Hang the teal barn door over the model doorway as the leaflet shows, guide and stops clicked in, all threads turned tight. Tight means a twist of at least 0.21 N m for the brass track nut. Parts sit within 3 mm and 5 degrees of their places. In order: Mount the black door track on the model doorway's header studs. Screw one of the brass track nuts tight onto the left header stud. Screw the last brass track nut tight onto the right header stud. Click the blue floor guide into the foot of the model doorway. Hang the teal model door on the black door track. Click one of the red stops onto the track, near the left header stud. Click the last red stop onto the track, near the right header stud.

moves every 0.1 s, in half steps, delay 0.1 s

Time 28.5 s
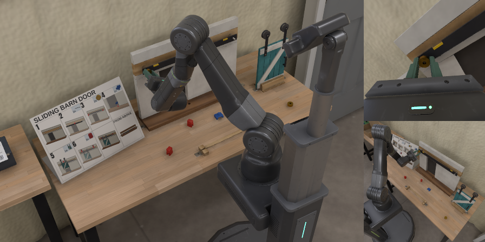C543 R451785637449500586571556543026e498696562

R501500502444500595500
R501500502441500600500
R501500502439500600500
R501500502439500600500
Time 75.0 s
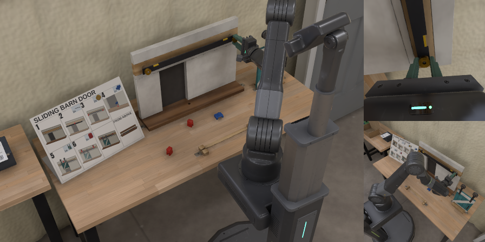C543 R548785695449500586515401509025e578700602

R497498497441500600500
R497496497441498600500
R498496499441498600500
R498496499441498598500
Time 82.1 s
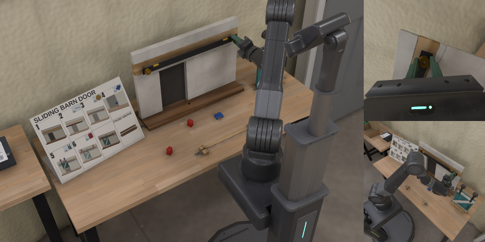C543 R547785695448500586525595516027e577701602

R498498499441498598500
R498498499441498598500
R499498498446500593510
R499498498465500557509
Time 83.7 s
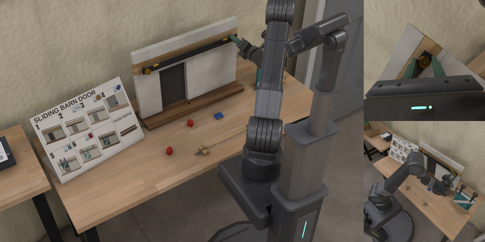C543 R547785695448499586562569538036e577701603

R499498496559500400500
R499498496559500402500
R499498498561500401500
R499498498561500401500
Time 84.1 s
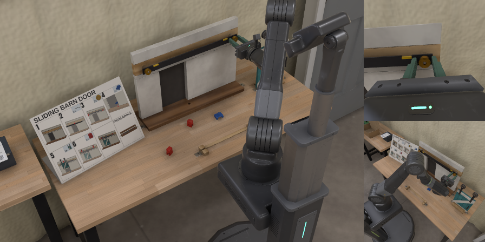C543 R547785695448500586585486551036e577700602

R499498496559500402500
R499498496559502400500
R498498499561502400500
R498498499561500401500
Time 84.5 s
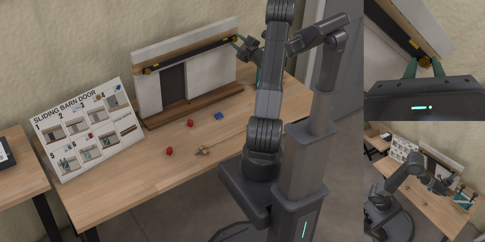C543 R547785695449500586544414526036e577700602

R499498498559500402500
R499498496559500400500
R499496496559500400500
R499498496559500402500
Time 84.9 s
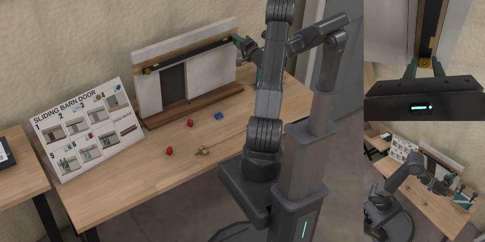C543 R547785695448500586471406482036e577701603

R499498496561500401500
R499498498561500401500
R499498498554500407484
R499498496535502443500
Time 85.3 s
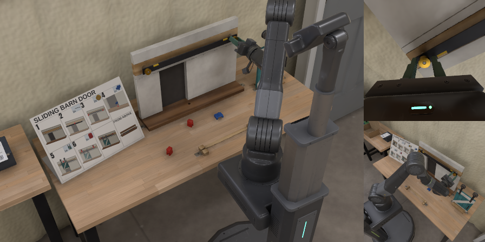C543 R547785696448499585420466451036e578701603

R499496496511500480500
R499498498501500498500
hold
hold
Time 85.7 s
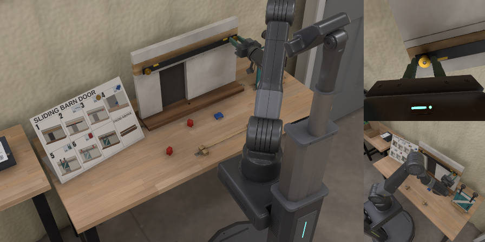C543 R547785696448499586415485449036e577701602

R497498497
hold
hold
R499498496500500500492
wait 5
R500498494
hold
hold
R498498494474500542500
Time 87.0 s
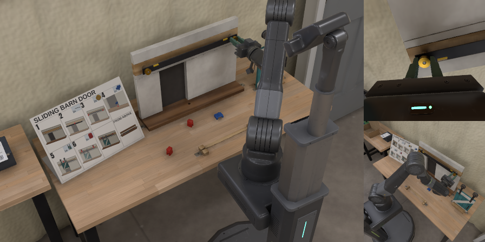C543 R547784695448499586415485449027e577701603

R498498494449500583500
R498498494441500598500
R498498494439500600500
R498498494439498600500
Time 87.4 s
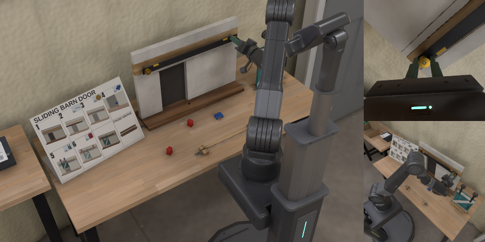C543 R547785696449499586437433462027e577700602

R498498494441498600500
R498498494441498600500
R498498494439498600500
R498496494439498600500
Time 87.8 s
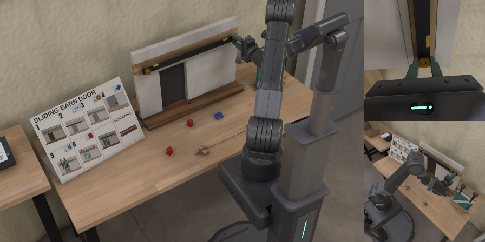C543 R547785696449499586505400502027e577701603

R498496494441498600500
R498496494441498600500
R498496494439498600500
R498496494439498600500
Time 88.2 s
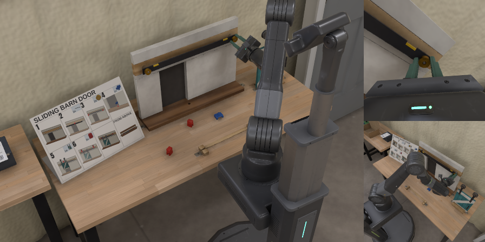C543 R547785696449499586570441541027e577701603

R498496494441498600500
R498496494441498600500
R498496494441498600500
R498496494439498600500
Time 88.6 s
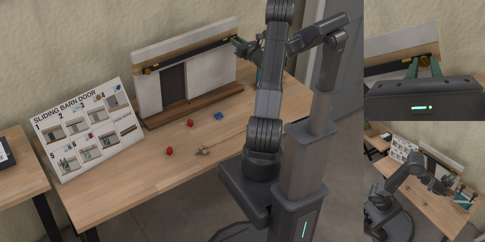C543 R547785696449500586583526550027e577701603

R501496496439498600500
R501496496441498600500
R501496496441500600500
R501496496441500600500
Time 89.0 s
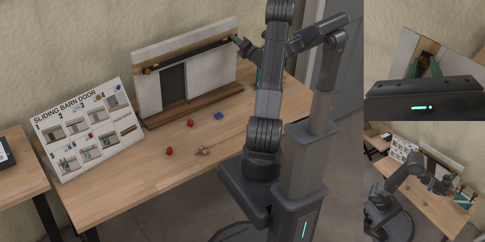C543 R547785696448500586535591521027e577700602

R501496496439500600500
R501498496439500600500
R501498496444500593510
R501498496466500559508
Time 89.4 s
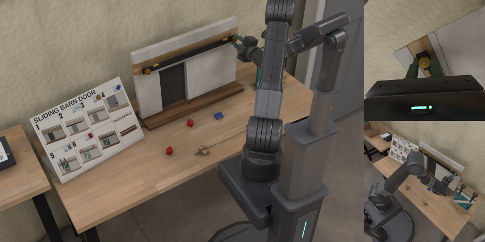C543 R547785696448500586461589477027e577700602

hold
hold
hold
hold
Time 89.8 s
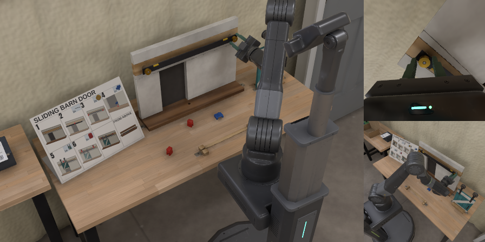C543 R547785695449500586440572464037e577701603

R497498497504500493500
R497496497524500459500
R499496496548500421500
R499498498558500404500
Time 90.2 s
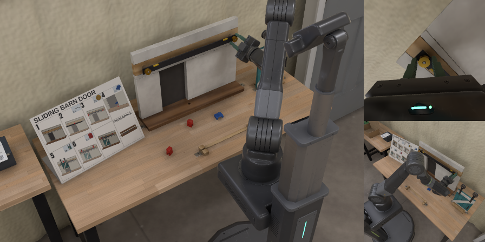C543 R547784695449500586451582471035e577700602

R499498498559500402500
R499498496561500401500
R499498496561500400500
R499498498559502400500
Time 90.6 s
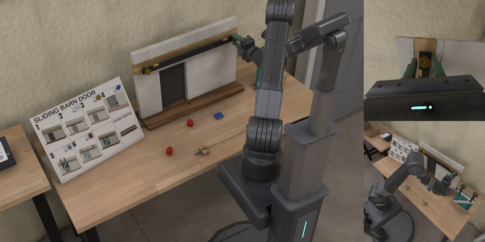C543 R547784695448499585522597514035e577701603

R497496497561500401500
R497498497561500401500
R499500498559500402500
R499498498559500402500
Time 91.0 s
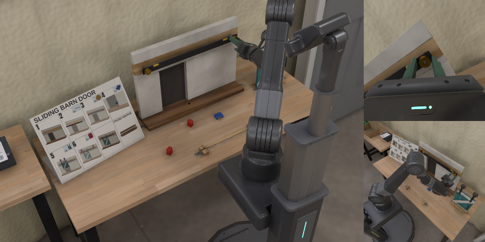C543 R547784695448499586578540548035e577701603

R499496496561500401500
R499498496561500400500
R499498496559502400500
R499498498559502402500
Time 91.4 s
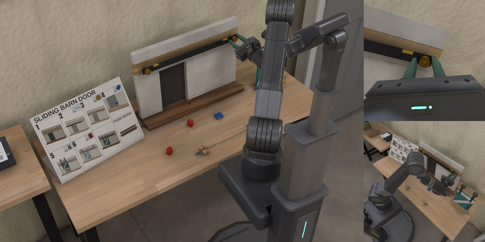C543 R547785695448500585576454546035e577700602

R499498498561500401500
R499498498561500401500
R499498496559500402500
R499498496559500400500
